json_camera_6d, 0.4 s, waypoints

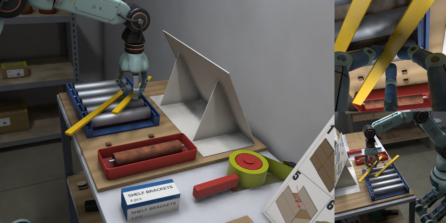R -113 -57 1100, -7 88 48, 96 20 -22, 24, tips 0 -22 147, 16 11 146, -16 11 146. Base. Camera 596, 7 -88 -48
{"arm": {"position": [-0.113, -0.057, 1.100], "rotation": [0.282, -0.440, 0.853, 0.957, 0.196, -0.215], "gripper": 0.024, "thumb": [0.000, -0.022, 0.147], "index": [0.016, 0.011, 0.146], "middle": [-0.016, 0.011, 0.146]}, "base": [0.000, 0.000, 0.000]}

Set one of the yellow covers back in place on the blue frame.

{"arm": {"position": [-0.093, -0.080, 1.145], "rotation": [-0.150, -0.497, 0.855, 0.985, 0.001, 0.174], "gripper": 0.009, "thumb": [0.000, -0.016, 0.145], "index": [0.014, 0.007, 0.145], "middle": [-0.013, 0.007, 0.145]}, "base": [0.000, 0.000, 0.000]}
